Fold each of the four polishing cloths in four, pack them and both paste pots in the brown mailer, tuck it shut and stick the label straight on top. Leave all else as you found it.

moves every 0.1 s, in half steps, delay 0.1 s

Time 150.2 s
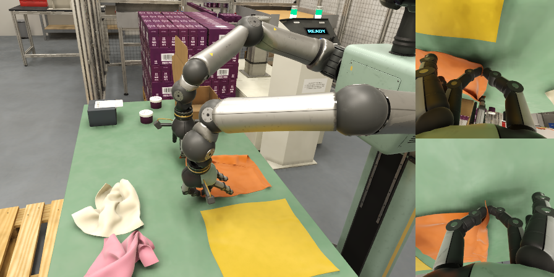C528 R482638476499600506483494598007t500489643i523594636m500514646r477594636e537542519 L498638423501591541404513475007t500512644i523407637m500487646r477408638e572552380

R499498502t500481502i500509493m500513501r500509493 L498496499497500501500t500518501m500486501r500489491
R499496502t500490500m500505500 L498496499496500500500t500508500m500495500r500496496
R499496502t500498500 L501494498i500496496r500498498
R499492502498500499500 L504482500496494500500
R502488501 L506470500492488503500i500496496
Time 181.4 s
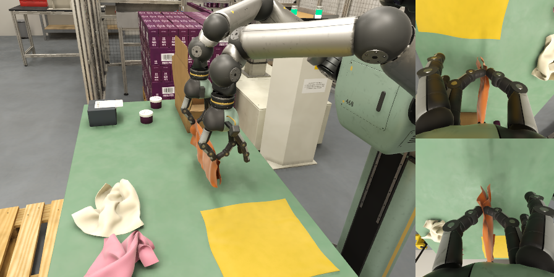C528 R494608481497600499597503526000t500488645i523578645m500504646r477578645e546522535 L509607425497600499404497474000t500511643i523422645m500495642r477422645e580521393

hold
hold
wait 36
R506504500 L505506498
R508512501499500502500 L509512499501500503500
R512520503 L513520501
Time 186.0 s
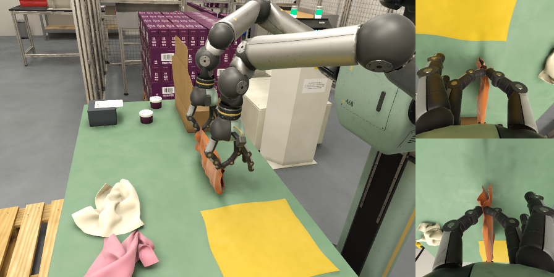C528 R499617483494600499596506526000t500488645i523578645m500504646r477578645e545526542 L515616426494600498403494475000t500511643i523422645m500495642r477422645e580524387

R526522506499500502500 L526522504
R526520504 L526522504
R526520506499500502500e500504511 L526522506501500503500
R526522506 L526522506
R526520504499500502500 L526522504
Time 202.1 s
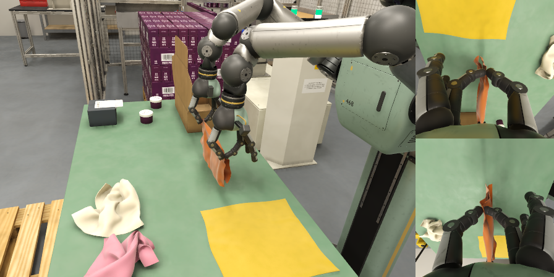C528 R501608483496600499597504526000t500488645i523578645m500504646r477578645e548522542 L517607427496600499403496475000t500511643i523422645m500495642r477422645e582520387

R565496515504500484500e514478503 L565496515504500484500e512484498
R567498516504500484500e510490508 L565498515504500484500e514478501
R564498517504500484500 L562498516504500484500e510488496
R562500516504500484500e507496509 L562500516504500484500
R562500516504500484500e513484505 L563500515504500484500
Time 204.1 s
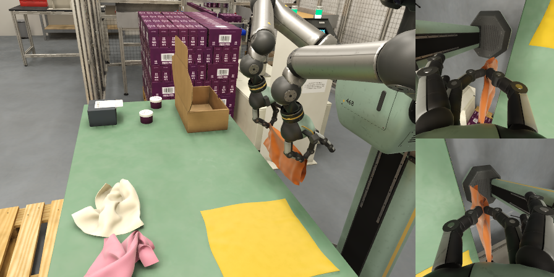C528 R560617499541591511588458523000t500488645i523578645m500505646r477578645e552523557 L575617442541591510412542477000t500511643i523422645m500495642r477422645e584528372

R471508491 L471510491e495496513
R466508488 L465508490
R465506490 L465504490
R465504490 L466502488
R466500488 L468502489
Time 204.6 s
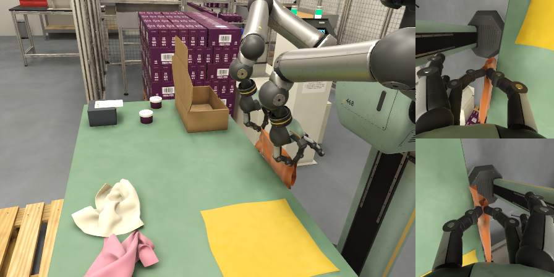C528 R551620497541590511587457523000t500488645i523578645m500505646r477578645e550524552 L567619440541591510412542477000t500511643i523422645m500495642r477422645e583527375

R466500488 L466502488
R466502488 L465502490
R467502491e493496465 L465502490
R467502491 L466502488
R466504488 L468506489
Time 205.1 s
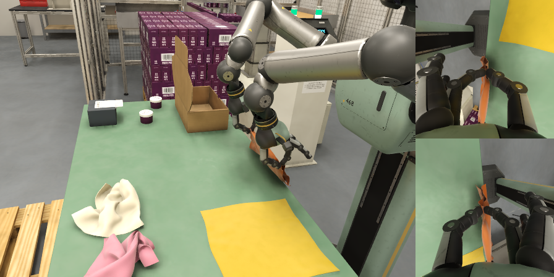C528 R541620494541590511587457523000t500488645i523578645m500505646r477578645e548523545 L556620438541591511412542477000t500511643i523422645m500495642r477422645e581527380

R468510489 L470510490
R471516491 L471516491
R473522491 L471520491
R475524492 L475524492
R475524492 L475526492
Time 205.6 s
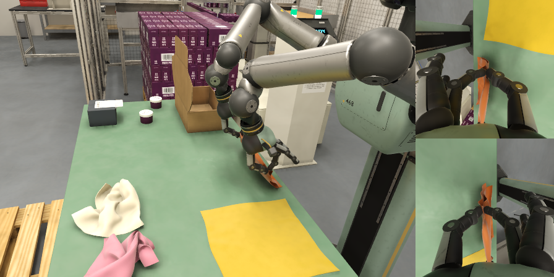C528 R532624491541590511587457523000t500488645i523578645m500505646r477578645e545525538 L547624435541591510412542477000t500511643i523422645m500495642r477422645e578529386

R475524492 L475524492
R475524492 L475522492
R475522492 L473522491
R473522491501500503500 L473524491
R473522491500500504500 L473522491499500502500
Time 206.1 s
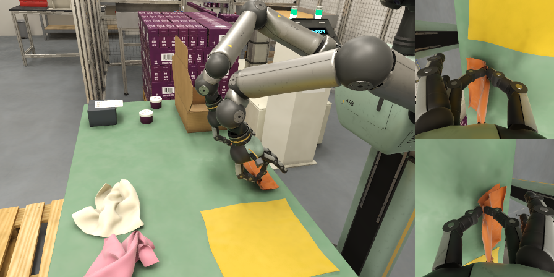C528 R523631489541591511588458523000t500488645i523578645m500505646r477578645e541531529 L539631433541591510412542477000t500511643i523422645m500495642r477422645e573535392

R473522491 L473522491499500504500
R473520491499500504500 L473520491
R474520490499500504500 L475520492500500504500
R480516492499500504500 L481516493
R487510495 L487512495499500504500
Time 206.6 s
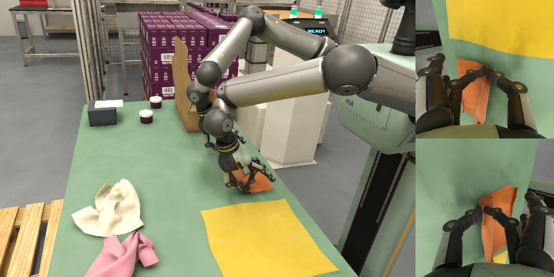C528 R516637487539592510589460524000t500488645i523578645m500505646r477578645e539535525 L531637431539592510411540477000t500511643i523422645m500495642r477422645e571539397

R496504499 L494504498
hold
L503498499
R503498499
hold
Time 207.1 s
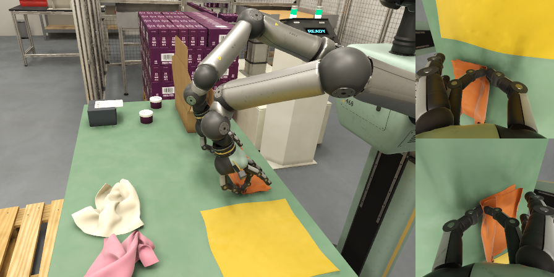C528 R514639486538592510589461524000t500488645i523578645m500505646r477578645e539536523 L529638430537592509411538476000t500511643i523422645m500495642r477422645e570540398

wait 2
R500496500t500524486i500502499m500466475r500502499 L503496499t500480489i500498499m500526484r500498499
R498494499t500510494i500510495m500485490r500511494 L501494498t500493496i500488493m500510495r500488494
R499492497t500493499i500519489m500510499r500518490 L499494497t500509501i500484491m500489503r500484491
R501492498t500487500i500518489m500519500r500517489 L499494497t500514502i500480487m500481504r500481488
R498494499t500484501i500513491m500521501r500513491 L499492497t500516502i500485489m500478504r500485489
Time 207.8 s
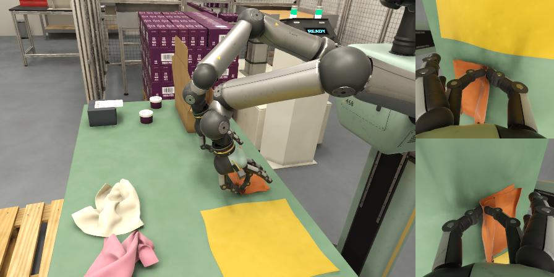C528 R513638486538592510589461524001t500488644i523587640m500506645r477588640e539536523 L528638430537592509411538476000t500512643i523413641m500494643r477413640e570540399

R498494499t500489501i500509493m500514501r500509493 L498492499t500510501i500490492m500487502r500490492
R499494497t500495501m500505501 L498494499m500496500
R499494497499500502500t500499500 L499494497t500501500
R498492499 L499494497499500502500m500501500
R498492499499500502500 L501494498
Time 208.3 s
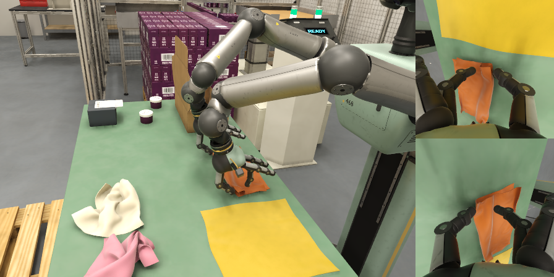C528 R512637486537592510589461524033t500474645i523602630m500525647r477602630e539535522 L527636430537592509411538477032t500526645i523397629m500476646r477398629e570540400

hold
hold
hold
L503500499
R503496499501500503500 L503496499501498503500
R501486498500500504500 L501484498500500506500
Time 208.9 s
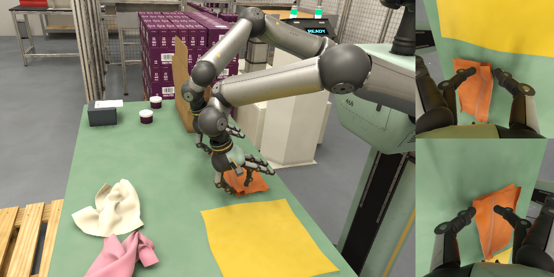C528 R511636486537593509589462524032t500474645i523602629m500524647r477602630e539535522 L527636430536593509410537476032t500526645i523397629m500476646r477398629e570539400

R499472497499500508500 L500468496498500510500
R498456499497502514500 L501448492497500514500
R501446498495504517500 L504438484495500517500
R504448495496512516500 L510442470495500517500
R509458493499520514500 L519452454497500514500
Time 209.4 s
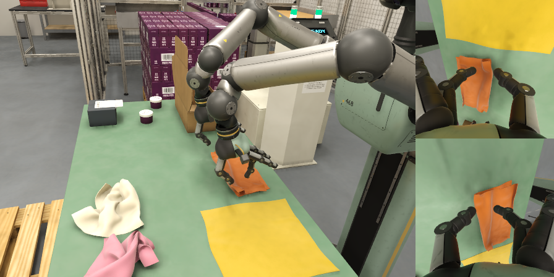C528 R510626485526596506594473522032t500474645i523602629m500524647r477602630e542529529 L526624427525597506407526475032t500526645i523397629m500476646r477398629e575531393

R513466490499524513500 L520462444497500512500
R517470485499524513500 L523470438498500510500
R519474484499524513500 L525476437497500507500
R521478485497526512500 L526480435497500507500
R520484487498524510500 L525484437498500510500
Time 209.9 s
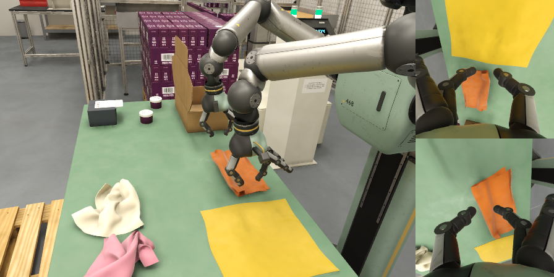C528 R514619482515599501599485501032t500474645i523602629m500524647r477602630e545525539 L531616411515599504405515474032t500526645i523397629m500476646r477398629e586522377

R520486487501526509500 L524490434498500510500
R519490486501526507500 L523496432497500507500
R519492486500526504500 L524500434
R518494488501526503500 L524500434499500504500e533496466
R518494488502526505500 L524502434498500506500
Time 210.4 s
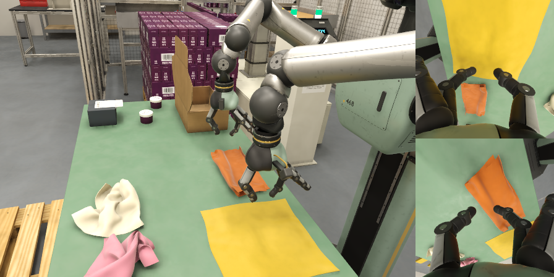C528 R519616478508600499597492476032t500474645i523602629m500524647r477602630e546524543 L537614393508600502404508474032t500526645i523397629m500476646r477398629e597520362

R519492486502528505500 L524504434498500506500
R519492486500528504500 L524508434499500504500
R519496486501526503500 L522510435499500504500e530522458
R518498488501526503500 L521514437498500506500e530528456
R519496486500526504500e501494487 L522518435
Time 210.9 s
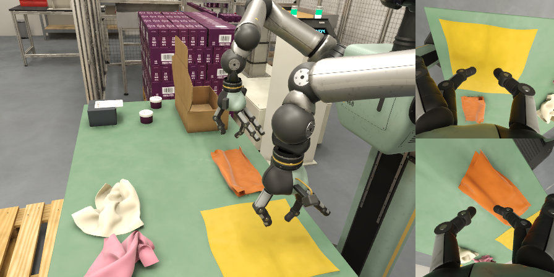C528 R523615474503600499588497452032t500474645i523602629m500524647r477602630e546525542 L543617374503600501403503474032t500526645i523397629m500476646r477398629e608521351

R519496486502526505500e504486484 L522520440499500504500
R516496491501522503500e505484483 L519518454499500504500
R511498494499514502500e505488487 L513514468
R507500499499508502500 L507506483499500502500
hold
